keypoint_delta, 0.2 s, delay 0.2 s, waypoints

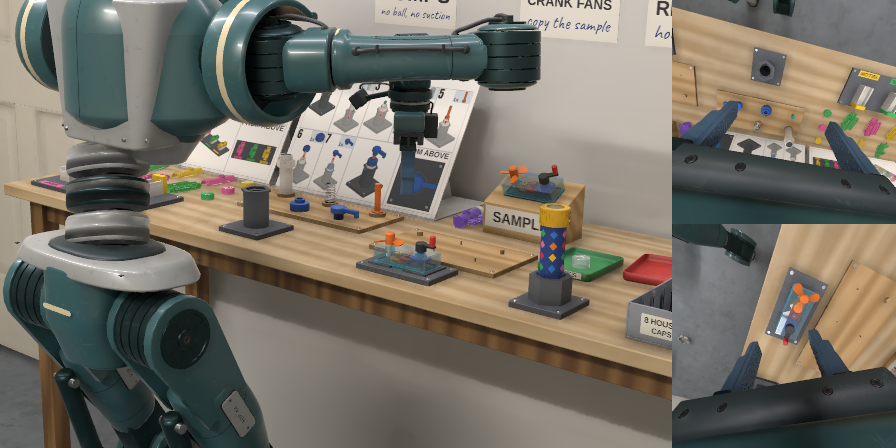R 121 406 1759, 0 100 0, 8 0 100, 60. L -176 257 2068, 0 100 0, -77 0 64, 110. Base. Camera 562, 0 26 97, 100 -1 0

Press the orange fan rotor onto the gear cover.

done
